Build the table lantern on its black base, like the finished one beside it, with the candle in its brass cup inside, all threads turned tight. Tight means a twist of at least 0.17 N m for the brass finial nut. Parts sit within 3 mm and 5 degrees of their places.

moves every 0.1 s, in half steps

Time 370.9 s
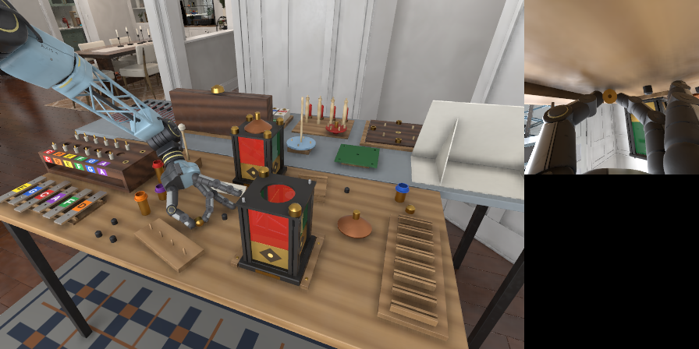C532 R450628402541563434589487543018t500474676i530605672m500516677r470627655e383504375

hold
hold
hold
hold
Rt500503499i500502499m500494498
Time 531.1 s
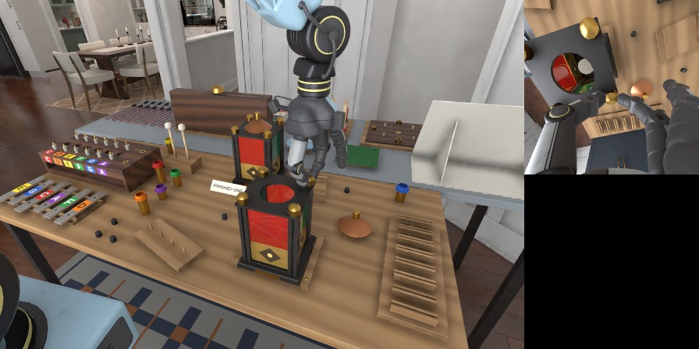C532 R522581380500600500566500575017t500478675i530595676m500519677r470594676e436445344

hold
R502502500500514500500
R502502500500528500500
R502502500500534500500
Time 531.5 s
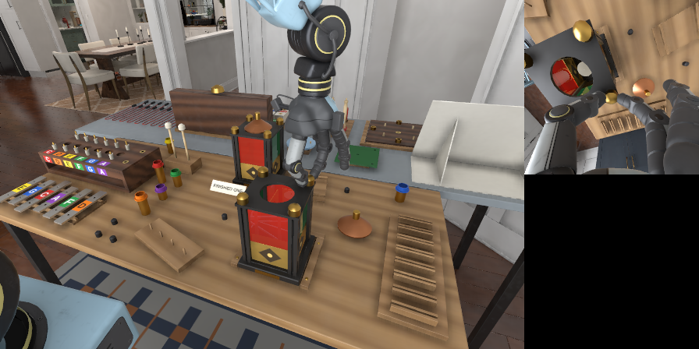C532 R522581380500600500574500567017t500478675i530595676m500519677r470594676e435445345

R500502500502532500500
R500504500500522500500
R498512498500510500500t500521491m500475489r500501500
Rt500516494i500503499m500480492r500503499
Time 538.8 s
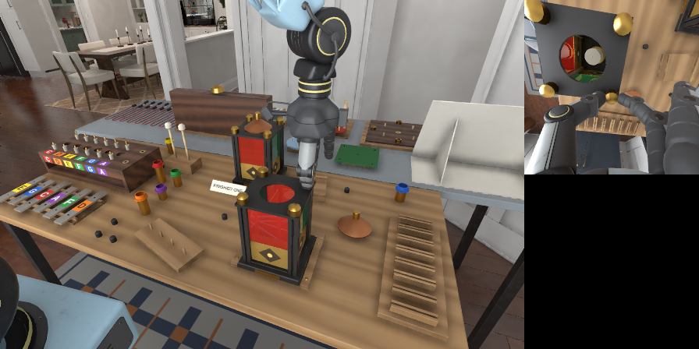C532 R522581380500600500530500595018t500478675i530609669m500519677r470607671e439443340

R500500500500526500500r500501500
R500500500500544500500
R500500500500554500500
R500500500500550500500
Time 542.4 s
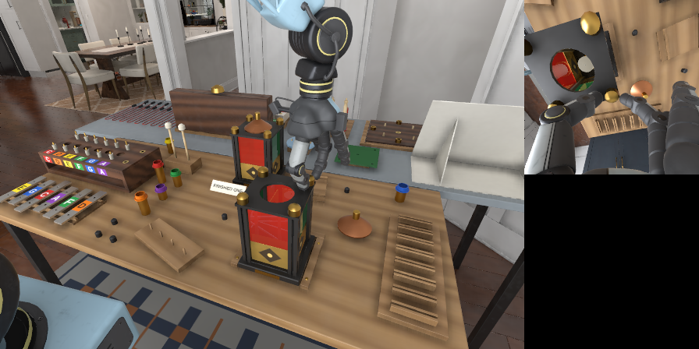C532 R523581379500600500564500577028t500472675i530608670m500524678r470607671e437445343

R496496503t500501500i500505497m500501500r500505497
R500480500502496500500t500500501i500509493m500502500r500511492
R498454500502492500500i500511491r500513490
R487440506500468500500t500499501r500509493
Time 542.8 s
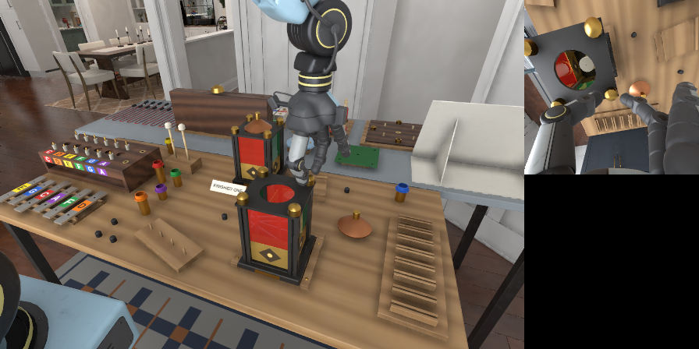C532 R523579380500600500562500578029t500472675i530612667m500525678r470614666e435443340

R469448512500432500500m500501500r500508493
R456468520500406500500i500506495
R452482519500398500500i500505496
R452492519500396500500r500502498
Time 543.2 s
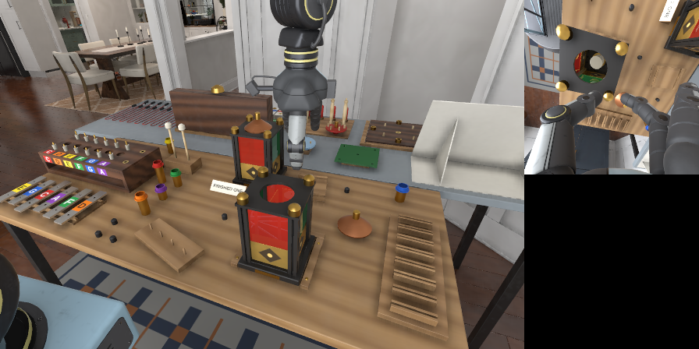C532 R515569383500600501510499599031t500472676i530616665m500526678r470623658e433438329

R452498519500396500500i500505496e492488471
R454502519500396500500i500505496
R452506521500396500500i500505496
R454512521500398500500i500505495
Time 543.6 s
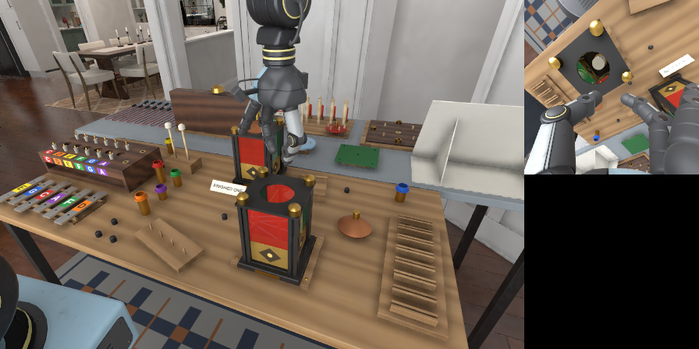C532 R506568387500600500442500581031t500472676i530620661m500526678r470624657e432436324

R454518521500402500500i500504496
R462526516500418500500i500504496
R473534512500440500500
R488528504500466500500
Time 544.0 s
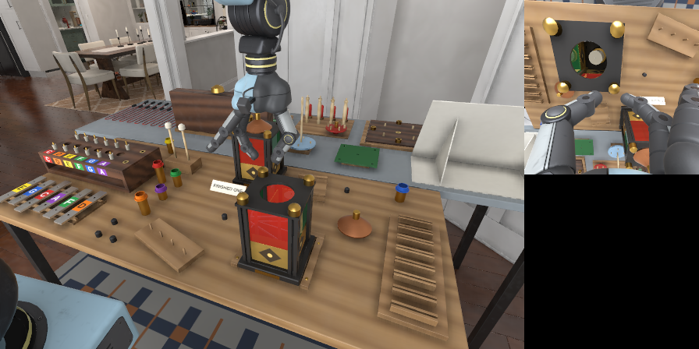C532 R498572390500600500408500540031t500472676i530620661m500526678r470624657e433436323

R496516503
hold
hold
R500516500
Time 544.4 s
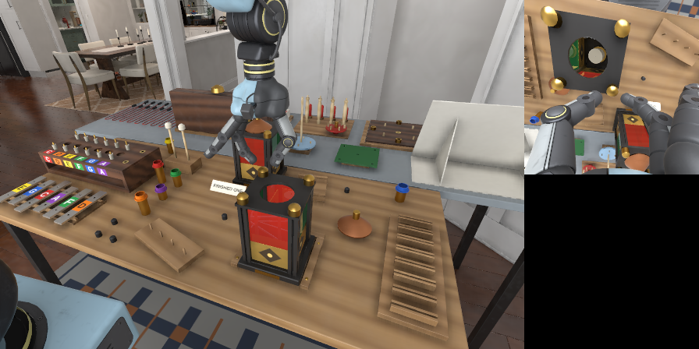C532 R498575390500600500405500530031t500472676i530621661m500526678r470624657e433436324

R498530500
R498538498
R498532498
R500520498
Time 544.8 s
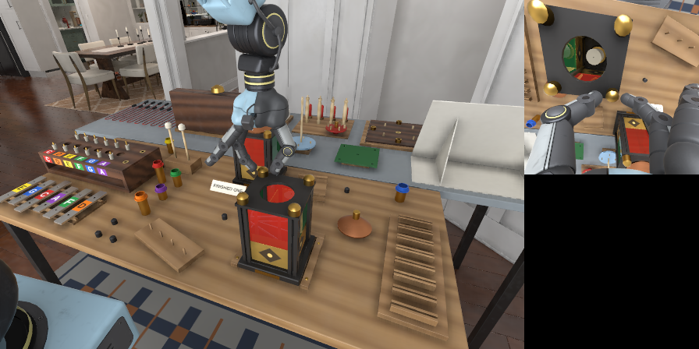C532 R497580390500600500405500531031t500472676i530621661m500526678r470624657e435437327

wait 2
Rt500499500
hold
Rt500503500i500504496m500498500
Rt500507500m500494500
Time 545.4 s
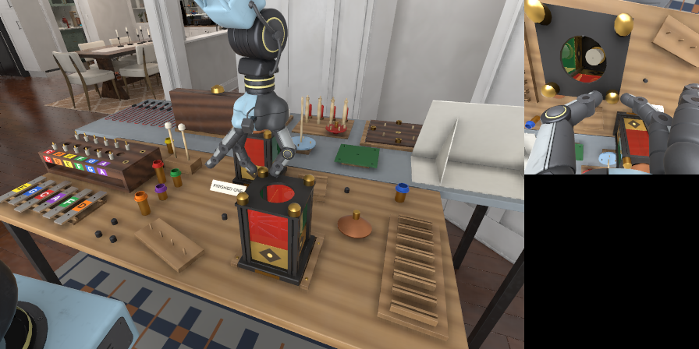C532 R497581390500600500405500531029t500473676i530620661m500525678r470624657e435437328

Rt500510500m500491500
Rt500501500m500499500
Rt500504498i500503497m500491497r500497502
Rt500514493i500500499m500476489r500494505
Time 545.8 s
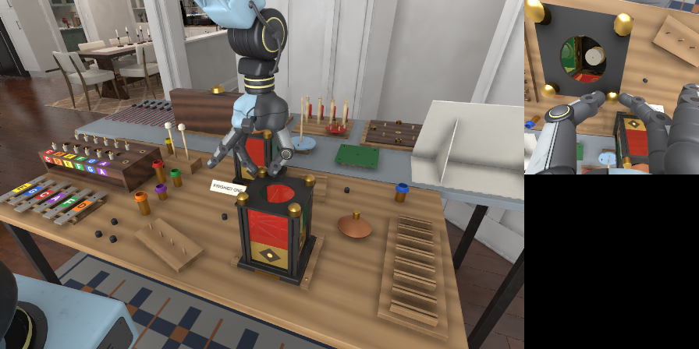C532 R497581390500600500405500531020t500477675i530619662m500522678r470622659e435437328

Rt500524489i500497503m500463481r500492506
R500502500t500523489i500495504m500463481r500492506
Rt500524489i500495504m500462480r500492506
Ri500494504r500492505
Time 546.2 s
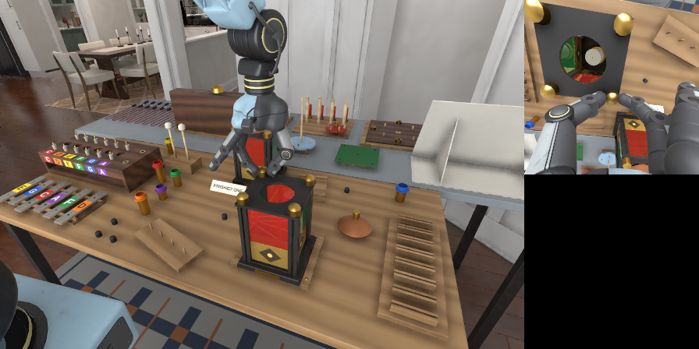C532 R497582390500600500405500531018t500479674i530613667m500520677r470613666e435438328

Ri500495503r500492505
Rr500492505
Ri500501499r500493504
R500500500502502500500r500493504
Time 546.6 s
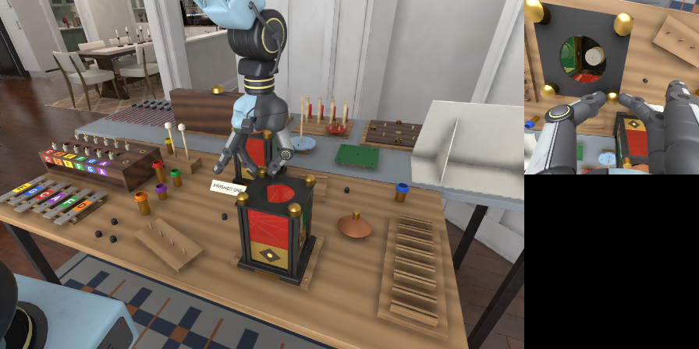C532 R497582390500600500405500531018t500479674i530603673m500520677r470603671e435438328

R500500500500520500500r500493504
R500500500500538500500
R500500502500550500500r500494503e485500508
R500498500500552500500
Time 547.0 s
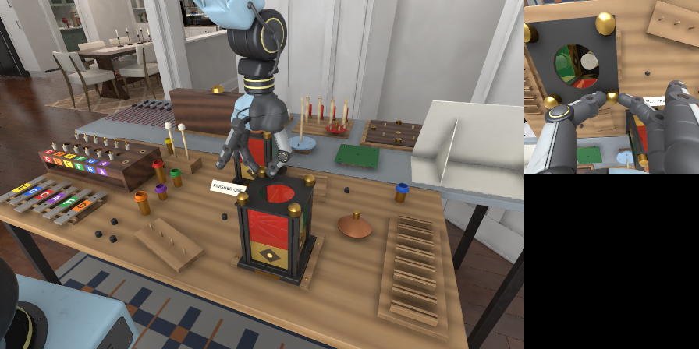C532 R497581390500600500416500554018t500479674i530603674m500520677r470596675e434438329

R500500500500552500500
R500500500500552500500
R500500500500552500500
R500500502500550500500
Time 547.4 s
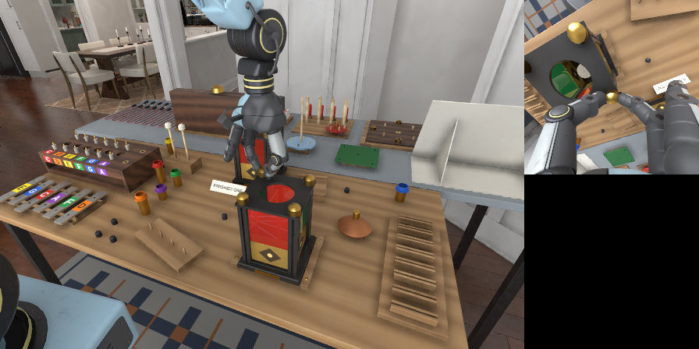C532 R497581390500600500440500580017t500479674i530602674m500520677r470595676e432438331

R500500500500532500500
R500500500500514500500
hold
hold
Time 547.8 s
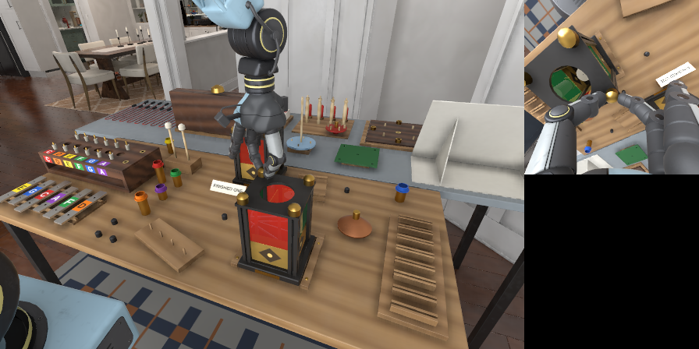C532 R498581390500600500448500585017t500479674i530602674m500520677r470595676e431438331

R498502498500518502500
R498502498500536502500
R498502498500548500500
R498502498500546500500
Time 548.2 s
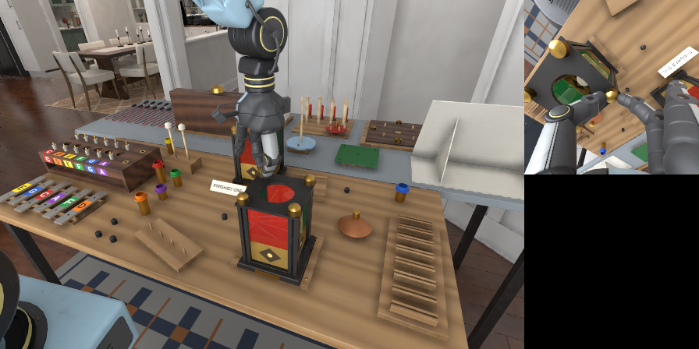C532 R497581390500600500465500594017t500479674i530602674m500520677r470595676e430438332

R498504500500532500500
Rt500520492m500472487
Rt500515494i500507496m500478491r500502499
Rt500512496i500508495m500483494r500504498
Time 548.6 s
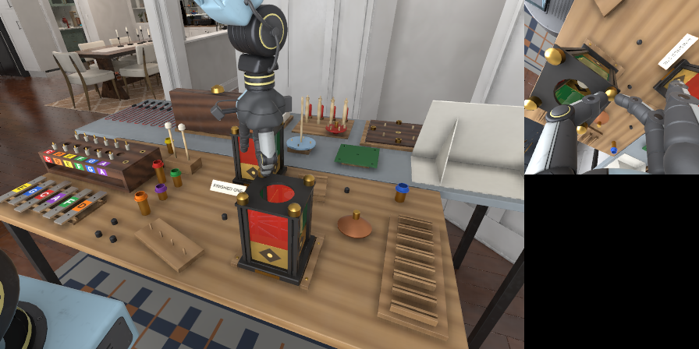C532 R498580390500600501479499598010t500482673i530603673m500515675r470595676e429438332

Rt500508498i500509494m500489497r500507497
R500502500500500500500t500504499i500508494m500494499r500509496
Rt500501500i500507495m500499501r500510495
Rt500500501i500508494m500501501r500510494
